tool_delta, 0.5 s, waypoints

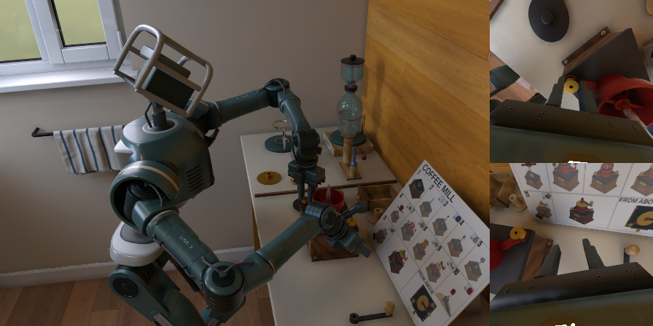R 264 819 933, 58 77 28, 46 -1 -89, 43. L 145 811 1167, 0 100 0, 71 0 -71, 26. Base. Camera 933, -3 50 87, 100 6 0

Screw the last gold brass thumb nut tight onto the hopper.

R500500500 L499499500500500624489 B500500500
